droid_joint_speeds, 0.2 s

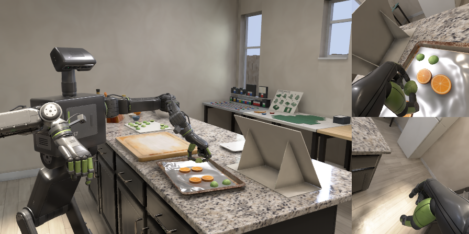R joints 102 75 -89 129 -110 76 -125, 428 -284 170, 0 0 -100, 100 0 0, 30, tips 15 15 125, 15 78 125, 7 44 74, -9 41 66, -21 39 60. L joints 93 61 -100 110 52 -73 78, 520 306 73, 0 1 -100, -93 -36 0, 17, tips 17 -24 107, 18 -68 108, 6 -45 66, -10 -41 59, -22 -40 54. Torso joints 457. Base. Camera 1180 -871 534, -55 82 -18, 83 56 0

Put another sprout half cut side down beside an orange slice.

[-0.01, 0.01, 0.00, 0.01, -0.01, -0.01, 0.01, 0.69, 0.000, 0.000, 0.000, 0.000, 0.000, 0.000, 0.000, 0.000, 0.000, 0.000, 0.000, 0.000, 0.000, 0.000, 0.000, -0.06, -0.75, 0.03, -0.51, 0.03, 0.12, -0.04, 0.98, 0.000, 0.000, 0.000, 0.000, 0.000, 0.000, 0.000, 0.000, 0.000, 0.000, 0.000, 0.000, 0.000, 0.000, 0.000, 0.005, 0.000, 0.000, 0.00]
